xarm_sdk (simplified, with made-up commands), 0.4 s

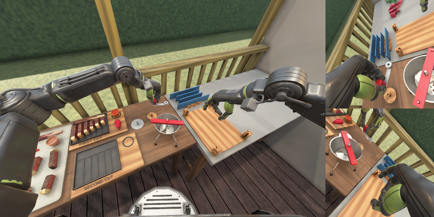R 399 -226 215, 0 0 -100, 82 57 0, 27, tips 15 22 124, 21 94 126, 6 33 110, -12 70 122, -28 72 109. L 506 30 195, -1 -3 -100, -69 72 -1, 10, tips 14 -36 125, 22 -59 126, 4 -63 127, -12 -73 122, -28 -76 109. Base. Camera 102 -3 560, 69 -1 -72, -2 -100 0
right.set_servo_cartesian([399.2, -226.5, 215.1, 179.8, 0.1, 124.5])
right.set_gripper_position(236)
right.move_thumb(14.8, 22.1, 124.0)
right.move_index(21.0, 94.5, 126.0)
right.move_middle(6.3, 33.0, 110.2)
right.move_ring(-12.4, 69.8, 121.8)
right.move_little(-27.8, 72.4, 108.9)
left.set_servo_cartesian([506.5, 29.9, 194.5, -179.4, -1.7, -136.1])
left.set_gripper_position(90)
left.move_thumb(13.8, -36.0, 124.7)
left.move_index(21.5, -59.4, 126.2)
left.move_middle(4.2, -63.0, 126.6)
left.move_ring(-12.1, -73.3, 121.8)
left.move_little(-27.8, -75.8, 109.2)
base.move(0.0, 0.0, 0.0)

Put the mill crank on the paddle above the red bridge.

right.set_servo_cartesian([399.3, -226.3, 215.2, 179.8, 0.1, 124.5])
right.set_gripper_position(232)
right.move_thumb(14.7, 22.2, 124.0)
right.move_index(20.9, 94.5, 126.0)
right.move_middle(6.2, 33.4, 110.4)
right.move_ring(-12.5, 70.3, 121.9)
right.move_little(-27.4, 73.0, 108.8)
left.set_servo_cartesian([460.5, 27.5, 206.1, -179.3, -2.0, -151.8])
left.set_gripper_position(0)
left.move_thumb(14.2, -45.3, 121.8)
left.move_index(20.9, -53.3, 124.3)
left.move_middle(4.5, -58.8, 125.4)
left.move_ring(-12.1, -73.6, 121.8)
left.move_little(-27.7, -75.6, 109.2)
